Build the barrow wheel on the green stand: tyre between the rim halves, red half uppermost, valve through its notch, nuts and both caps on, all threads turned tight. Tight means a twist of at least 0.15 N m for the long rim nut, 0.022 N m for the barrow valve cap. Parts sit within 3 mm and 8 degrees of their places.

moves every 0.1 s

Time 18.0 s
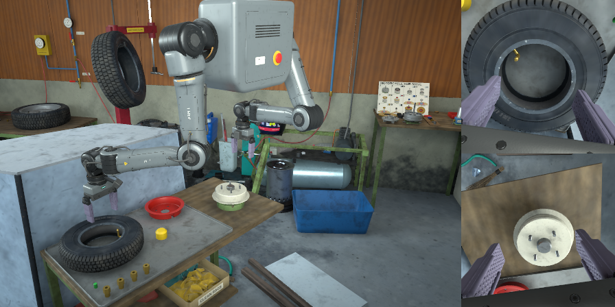C521 R512654646499600500572500431094e570591577 L380671537500600500444500417094e468603519

L482511484
L474514477
L471517474
L469518472
L470517474
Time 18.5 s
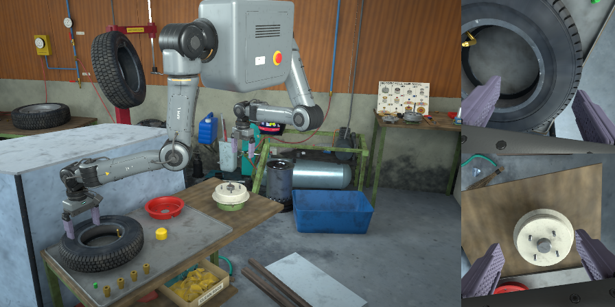C521 R512654646499600500572500431094e570591577 L365680524500600500444500417094e454603518

L476514478
L483510484
L492505492
hold
L500500500
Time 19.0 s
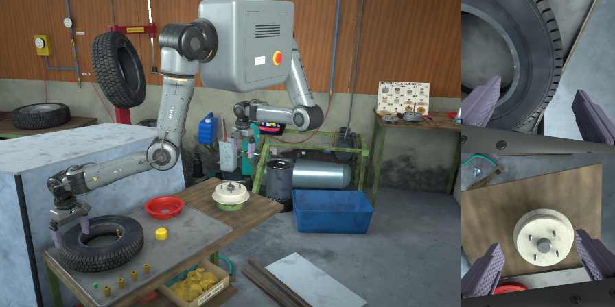C521 R512654646499600500572500431094e570591577 L359683518500600500444500417094e444602515

hold
L500502500
L500511501
L500521500
L500526500
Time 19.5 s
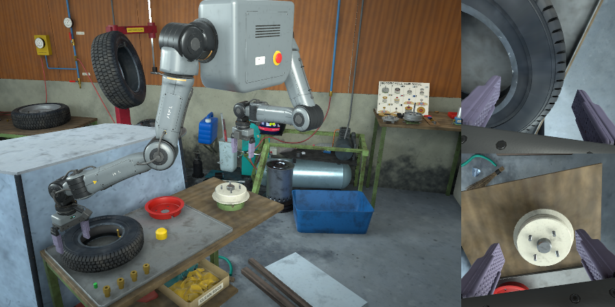C521 R512654646499600500572500431094e570591577 L359690518500600500444500417094e443601515

L500526500
L500525500
L500521500
L500511500
L500503500
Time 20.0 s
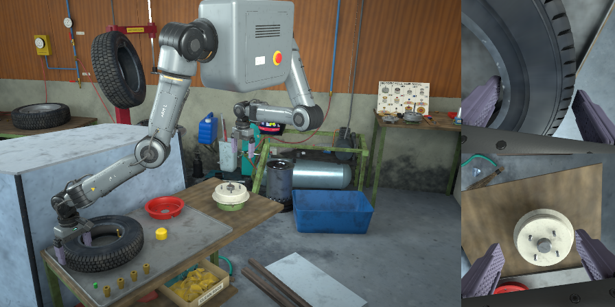C521 R512654646499600500572500431094e570591577 L359700518500600500444500417094e436599514

hold
L500500500500500500460
L500500500500500500460
L500500500500500500460
hold
L500500500500500500460
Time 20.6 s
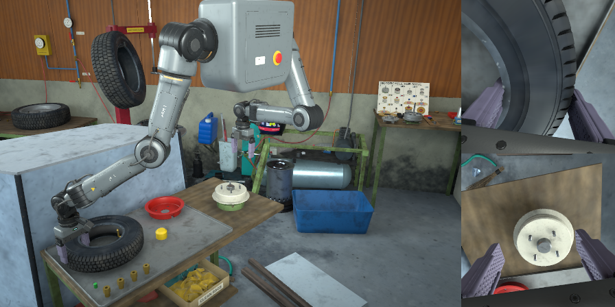C521 R512654646499600500572500431094e570591577 L359700518500600500444500417078e436599514

L500500500500500500460
L500500500500500500490
L500500500500500500490
L500500500500500500490
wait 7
L500486500
L502472501500499500500
L509464507502498499500
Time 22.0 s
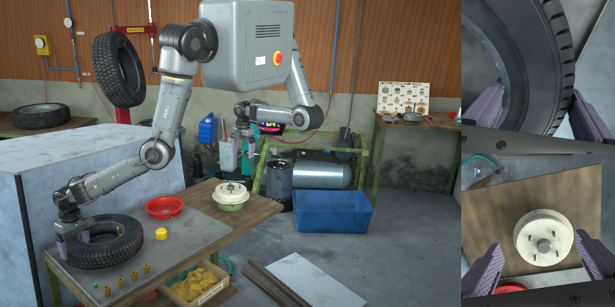C521 R513654646500600500572500431094e570591577 L359695518498600497444497417078e441601513

L519460513503497498500
L531470519503496499500
L540483524503495499500
L543489526502495498500
L542488527502495498500
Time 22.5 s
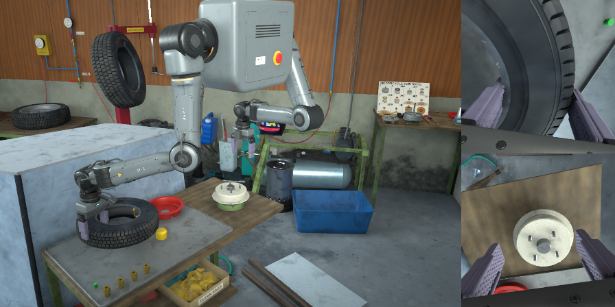C521 R513654646500600500572500431094e570591577 L378682528498600497452497412078e464603515

L541487527503495498500
L542487527504495498500
L542488527504495498500
L542488528503495499500
L541487528503495499500
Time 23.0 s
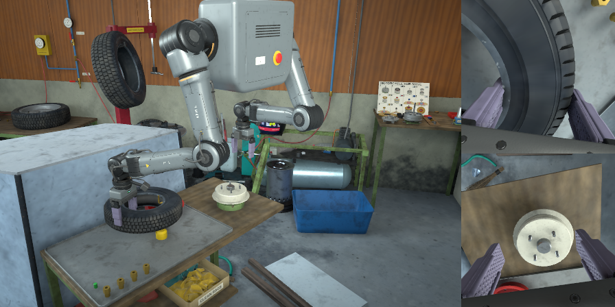C521 R512654646500600500572500431094e570591577 L402677543498600497463496407078e483600508

L541487528504496498500
L541487530504496498500
L542487531504495499500
L542486530504495499500
L542486531504496498500
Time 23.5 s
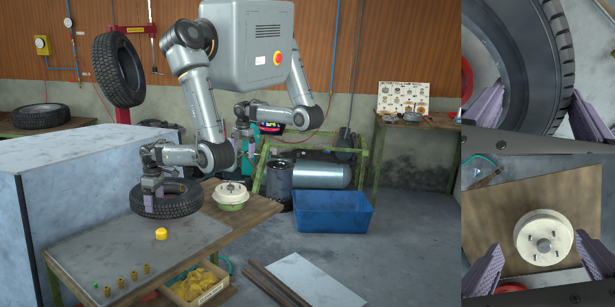C521 R512654646500600500572500431094e570591577 L426672556498600496473496404078e484595492

L543487533505496498500
L544489535505496499500
L545491535505496499500
L545493535505496498500
L547494536505496498500
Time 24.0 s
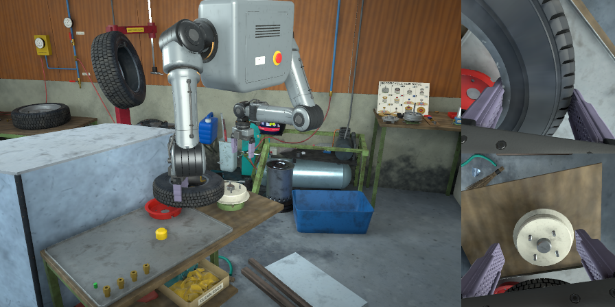C521 R512654646499600500572500431094e570591577 L451668571498600496484496401078e466597487

L548495535505496498500
L546496533505496498500
L547496533505495498500
L547496533505495499500
L546495533505495499500
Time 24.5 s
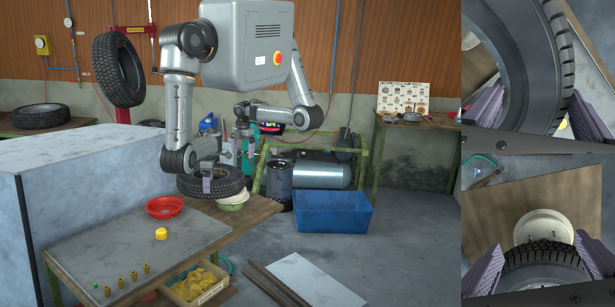C521 R512654646500600500572500431094e570591577 L476668587499600496495496400078e457602506

L546496532505495499500
L544496530505496499500
L536496524505497500500
L526496519505497500500
L513497510
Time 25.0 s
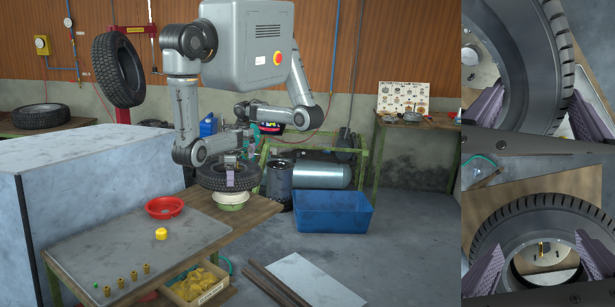C521 R512654646500600500572500431094e570591577 L498668601500600496504496400078e465604524

hold
hold
L499497502505500500500
L500497503506500500500
hold
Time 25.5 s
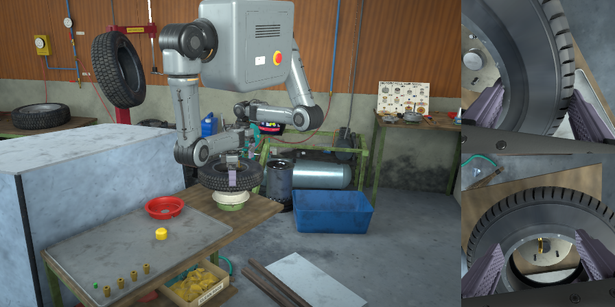C521 R512654646500600500572500431094e570591577 L499668602500600498504498400078e466604523

L499497501505500501500
L499497502
L499497502505500500500
L500497502
hold
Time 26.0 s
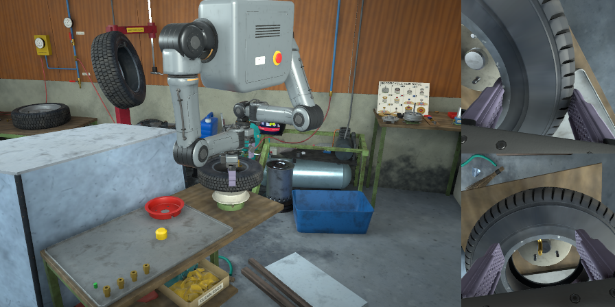C521 R512654646499600500572500431094e570591577 L499668602500600500504500400078e465604523

hold
hold
L500497503
hold
L500497503
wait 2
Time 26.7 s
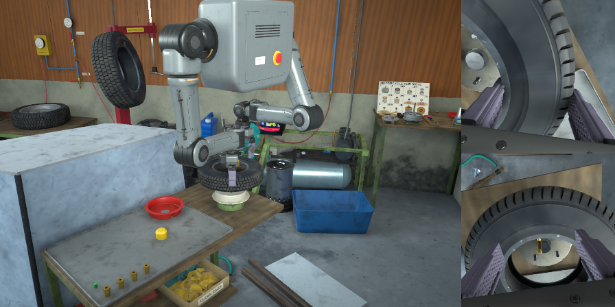C521 R512654646499600500572500431094e570591577 L499668602500600499504499400078e465604523

L500506503
L500514503
L500518502
L500517503
L500515502e517497499
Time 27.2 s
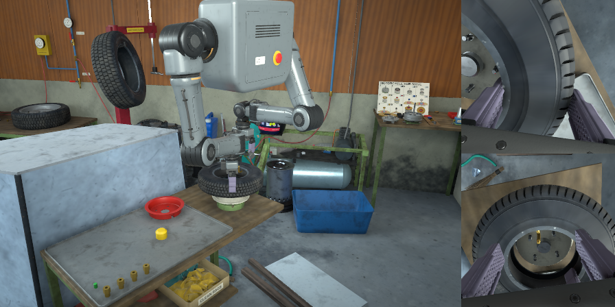C521 R512654646500600500572500431094e570591577 L499677602500600499504499400078e472603522

L500513502505500500500e515498500
L501512502e509498499
L499511501e506499499
L499511502e506499500
L500511501e505499500
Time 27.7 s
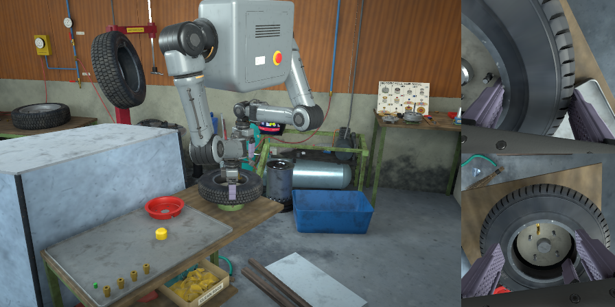C521 R512654646499600500572500431094e570591577 L499685603500600499504499400078e478602523

L500509501e504499500
L500507502e503501500
Le501501499
L500499500
hold
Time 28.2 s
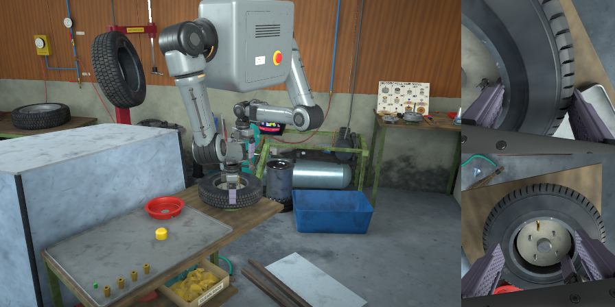C521 R512654646499600500572500431094e570591577 L499689603500600501504501400078e480602523

hold
L500497501502500500500
hold
hold
L499498500
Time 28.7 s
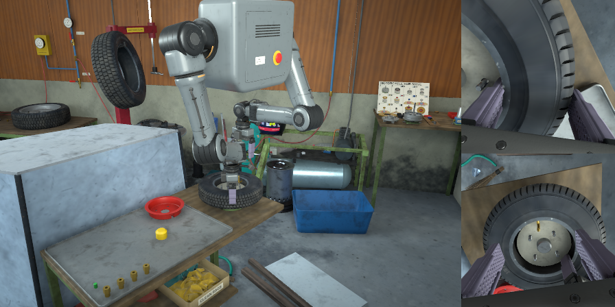C521 R512654646499600500572500431094e570591577 L499689603501600501504501400078e480602523

hold
hold
hold
L501498500502499501500
L502498499502498501500
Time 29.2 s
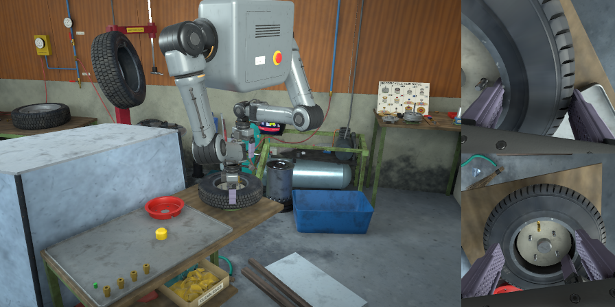C521 R512654646499600500572500431094e570591577 L499689602500600501504501400078e480602523

hold
hold
hold
R500500500500500500460
R500500500500500500460 L500501500499500500514
R500500500500500500460
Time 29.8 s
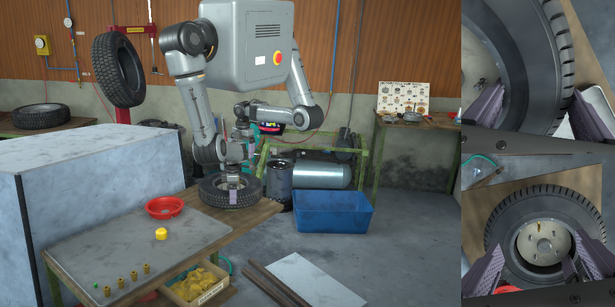C521 R512654646499600500572500431094e570591577 L499690602500600500505500400078e480602523

L500500500
R500500500500500500460
R500500500500500500460 L499500499
R500500500500500500468
L500498499
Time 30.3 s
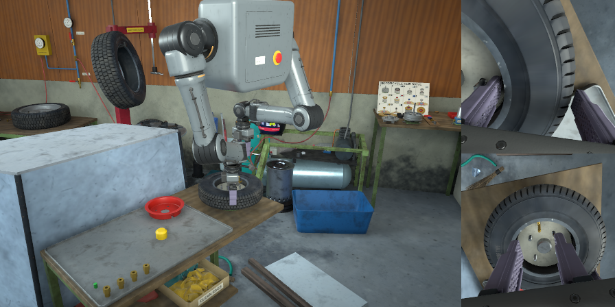C521 R512654646500600500572500431036e570591577 L499690602500600500505500400092e480602523

L500487499
L498475499500502500500
L489474499500510501500
L479479499500519501460
L472488498500526501460
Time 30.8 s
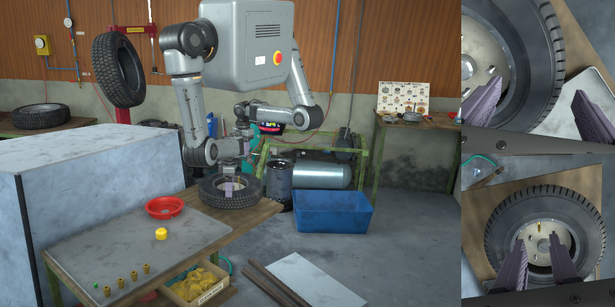C521 R512654646499600500572500431030e570591577 L494679602499600500490500401092e471603520

L469497497500530502460
L467500497500532502460
R498500499 L467500498501532502460
R490504494500502500500 L467500498501532501470
R480508488499504500500 L467500497501532501500
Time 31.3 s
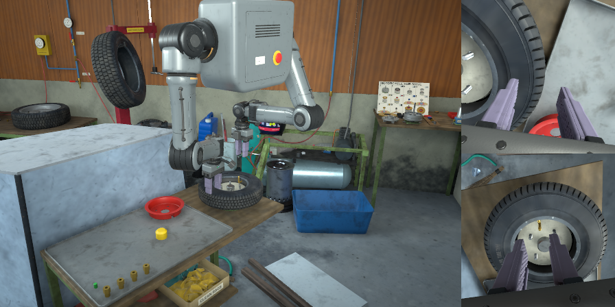C521 R510655645499600500571500430030e572591579 L476678600497600502435500424051e462603513

R469512483499505501500 L467500498501532501500
R462515478498506502500 L467501498502532501500
R460516476498506502500 L468503498502532501500
R458516475498506502500 L468504497502532501500
R458516476498506502500 L467504497502532501500e493499497
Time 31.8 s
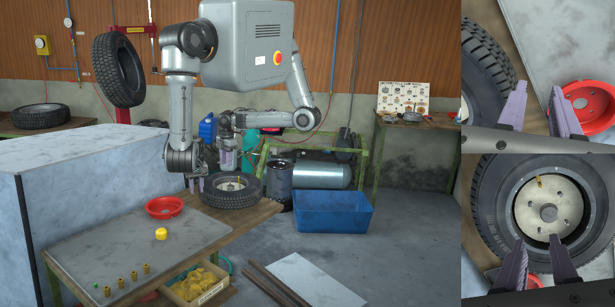C521 R490663633497600497563500423030e572596595 L458679599498600507403500476031e459602507

R458516476498506503500 L468504497501532500500
R459516476498506503500 L468505498501532500500
R459516476499506502500 L469506498502532500500
R458516476499506502500 L468506497502531499500
R458516476498507503500 L468505497502531499500
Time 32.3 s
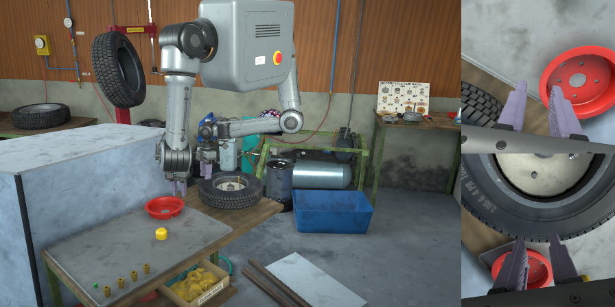C521 R467672620493600496554500416030e559602606 L440682598504599510407500537031e453602510

R459516476498507503500 L470505498501532499500
R460517476499506502500 L468506496501532499500
R460518478499505502500 L468506497501532499500
R463519479499505503500 L470505496501530499500
R471515483499505502500 L476504497501524499500
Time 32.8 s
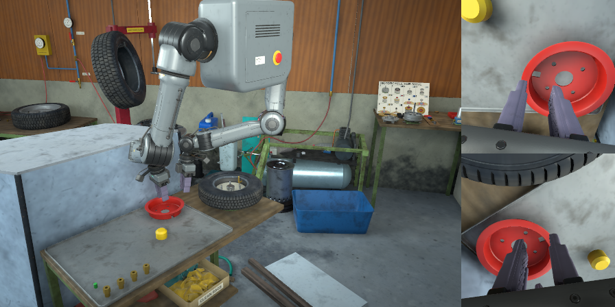C521 R445682608488599494544500410030e538603606 L423685596511599508445500584031e437600518

R481511488499503501500 L484503498500517499500
R491505494499501501500 L493501499500509499500
L498500500
R501500500
hold
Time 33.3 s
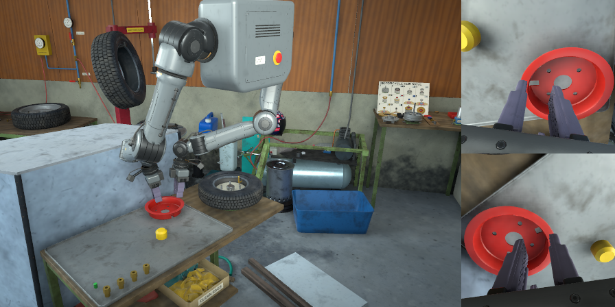C521 R440685605487599494541500409030e533602605 L419686596514599506460500591031e432598521

hold
hold
L501500499
L501500499
hold
hold
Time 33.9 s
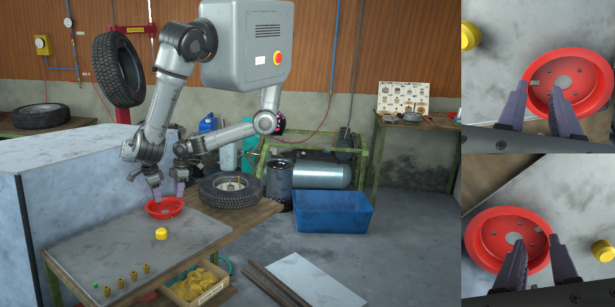C521 R439685605486599494541500409030e533602605 L419686596514599506459500591031e432598520

B500499501
B504493510
B512481525
L500500502 B522469540
R500500504 B528460552
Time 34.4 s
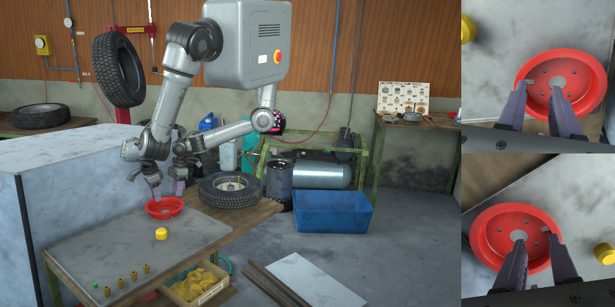C521 R437685610487599492549500413030e531602615 L417686599513599507451500587031e436598524

B531456558
B531456557
B528461551
B521470539
B512483523
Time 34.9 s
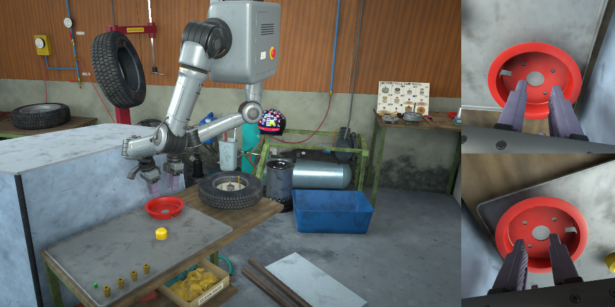C521 R430685621489599490564500424030e521602645 L413686607511599510436500577031e446598537

hold
hold
hold
hold
hold
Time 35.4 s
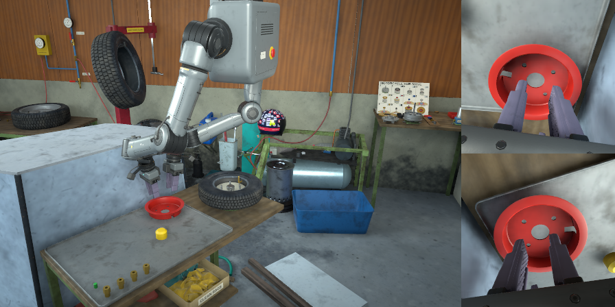C521 R430685621489599490565500424030e520602646 L413686606511599510435500576031e447598537

hold
R501510500 L501510500
R501521501 L501521501
R501524501 L501525501
R500523501 L500523501
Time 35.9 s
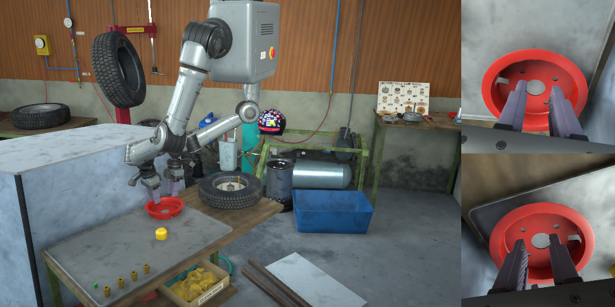C521 R431694621489599490565500424030e517602646 L413694606512599510435500576031e446598539

R500522500 L500521500
R500520500 L500520499
R500518500 L500518499
R501515501 L499515500
R504508504e500501507 L496509497
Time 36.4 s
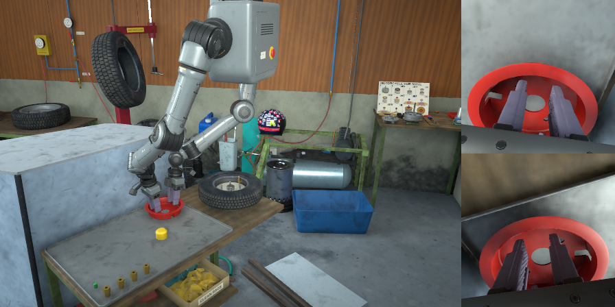C521 R431704621489599490565500424030e511601645 L413704606512599510436500576031e444597543

R508503507e508503510 L493503494
R507501505e507502507 L494500495
hold
hold
R503487503 L496486496
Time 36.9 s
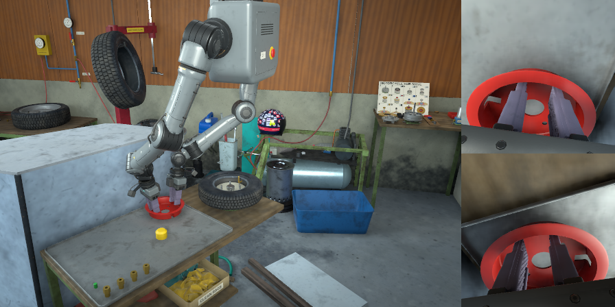C521 R432703622488599489565500424030e513602648 L412704605512599510436500577030e443597544

R503472503 L497471496
R504464504501500499500 L499462496499498501500
R507461506501497499500 L503459496499496501500
R513463510501491499500 L513462497499491501500
R519470513501486499500 L523469497499485500500e532508486
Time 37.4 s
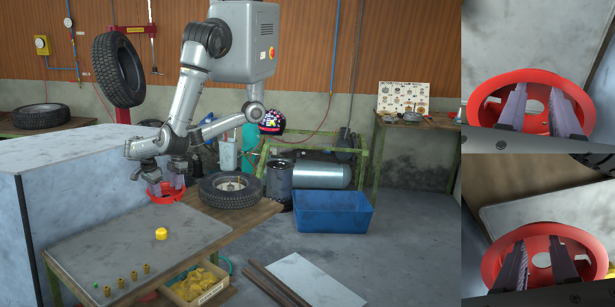C521 R435684624489599489572500431030e525603651 L417684605510599511428499570030e449598535

R523476515501484499500 L530475497499482500500
R523479515501483499500 L531478497499482500500
R521483515501482499500 L531482497499482500500
R520487515501482499500 L531486497499482500500
R520489515501483499500 L533489498499481500500
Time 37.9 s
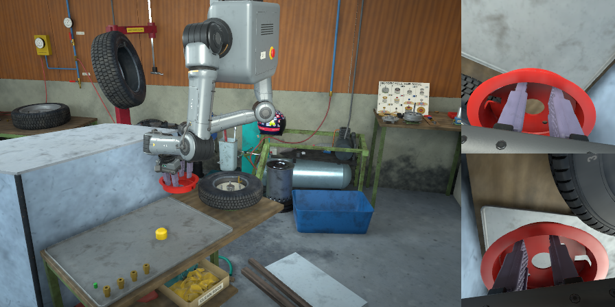C521 R446674630493599485591500460030e536603652 L435674606506599515409500542030e469601529

R520491514501483500500 L533490498498481500500
R520493514501483500500 L534493499498482500500
R519495514502483500500 L534495500498482500500
R518496512502483500500 L534497500498482500500
R518498512502483500500 L535498501499482500500
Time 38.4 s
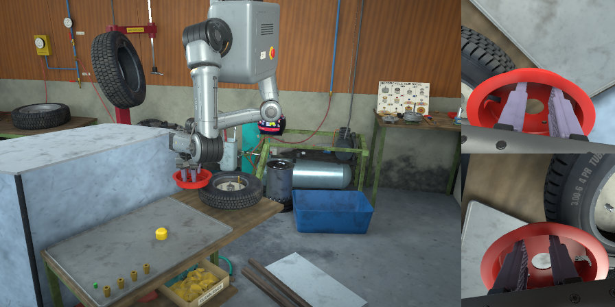C521 R457671634498599484600500492030e544602649 L454671608501599516400499508030e478599518

R517498512501483500500 L536499502499482500500
R517498511501482500500 L537499503499482499500
R517498511502482500500 L537499503499482499500
R517498510502483500500 L538498504499482499500
R517498509501483500500 L538498504499482499500
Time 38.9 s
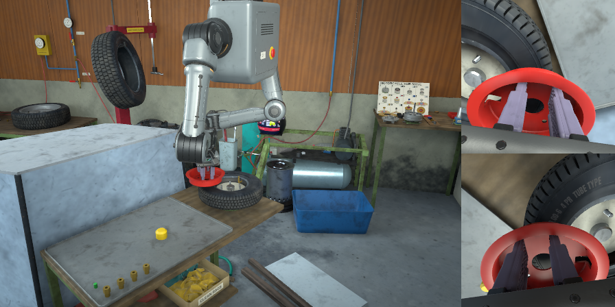C521 R467670637505599485596500527030e549600647 L474670612495599516404499474030e467597514

R517497508501483501500 L539499505498482498500
R517497508501483501500 L539499505498482498500
R517497508501483501500 L539499507499482499500
R516497506501483501500 L538499506499482499500
R516497506501482501500 L538498507499482499500
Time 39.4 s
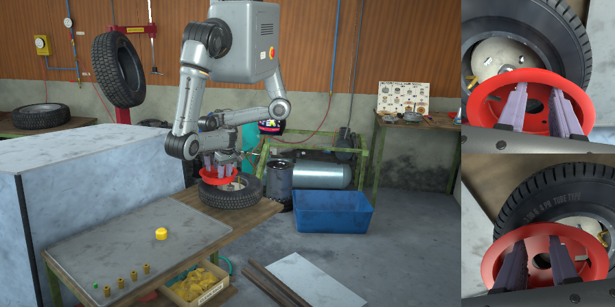C521 R478670638509599487581500558030e554598645 L492670617490599513418500442030e458600530

R517498505501483501500 L539498508499483498500
R517498505501483501500 L538498508499483498500
R515497504501485501500 L535498507499485498500
R511497503501488501500 L528498505499488499500
R504498503 L518498502499493499500
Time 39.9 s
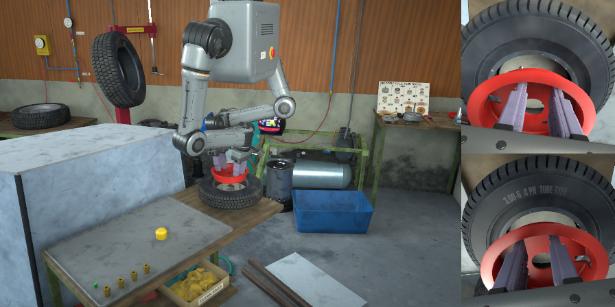C521 R487669639513599490562500578030e559597647 L507669622487599510437500422030e462602547

R498498503501499501500
hold
hold
hold
hold
R495499503
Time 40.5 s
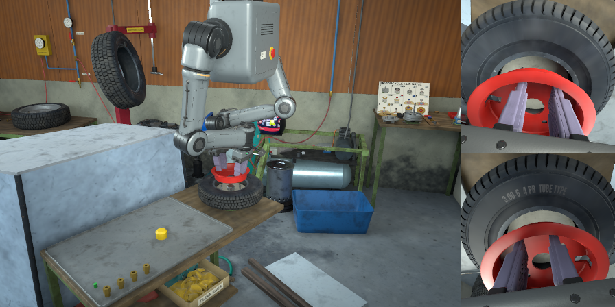C521 R487669639513599490562500579030e560596647 L507669622487599510438500422030e462602548

R495504503 L505505497
R495510504501500502500 L505511497499499498500
R495511504 L506512498
R495510504 L506511498
R495510503 L505511496
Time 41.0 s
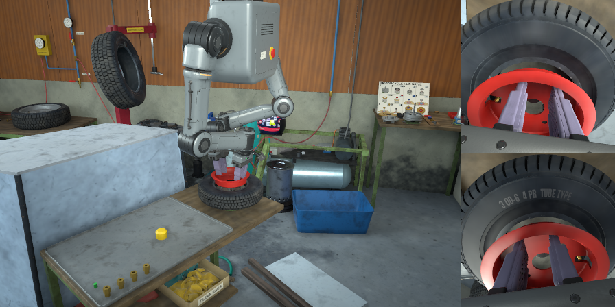C521 R487675639513599491561500579030e558598658 L507676623487599510439500421030e466603546

R495510503e497500516 L505510496
R495509503e497500514 L505510497
R495509503e495500516 L506510497
R495510504501501501500e493500517 L506510498
R495509504e493501516 L505510497
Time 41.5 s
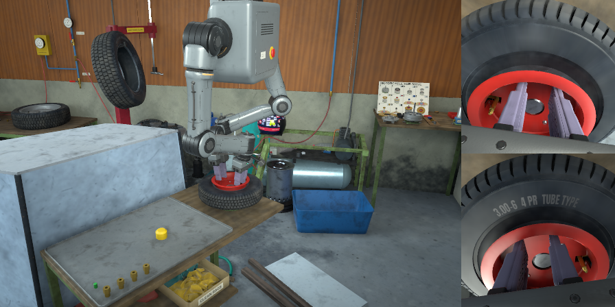C521 R487682639513599490561500579030e557598665 L507682623487599510439500421030e470603545

R495509503 L505510497
R495508503 L506509497
R495504504
R495501504 L505500497
hold
hold
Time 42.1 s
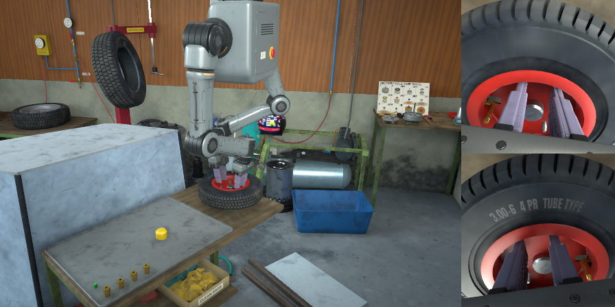C521 R487684639513599490561500579030e555598669 L508685622487599510439500421030e472603544

R500501500 L500500501
R504499497 L497497504
R503488498 L497486503
R498476502 L499475500
R490473512500504501500 L494475497500498500500
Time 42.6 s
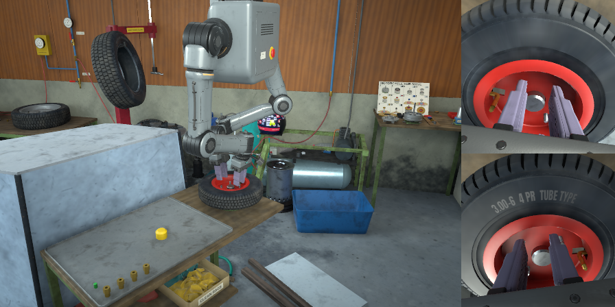C521 R488681638512599491561500579030e558598666 L507681623488599509439500421031e470603544

R485476525501508501510 L485480496500496500510
R488484539502516501500 L468489501499494500500
R493491548502524501500 L454496506499493499500
R495493553503526502500 L447500506499493499500
R494493552503526502500 L446500501499493499500
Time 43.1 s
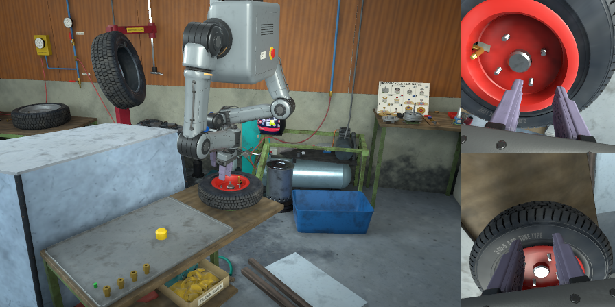C521 R483671660506599491584500554040e557597646 L488673624489599507448500415041e466603538

R493493553504527502500 L446500497500493500500
R494493553504527501500 L446500494500493500500
R495492554504527501500 L447501490500493499500
R494492553504527500500 L447500486500493499500
R494493552504526500500 L449500482500493500500
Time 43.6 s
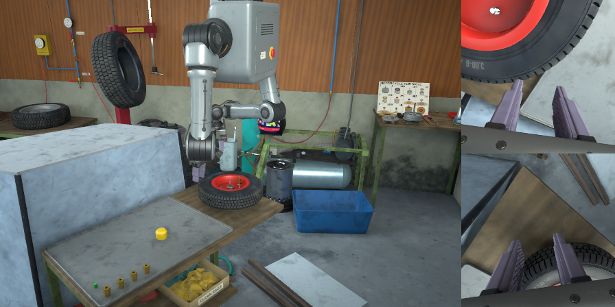C521 R480667689500600495600500505040e543600639 L458673620490599505459501409041e474602530

R494493549504524500500 L450500479499492500500
R496494538503519500500 L452500475499492500500
R497496525502513500500 L454500472500493499500
R498498512502507500500 L456500467500493499500
R500499505 L459500464499493500500
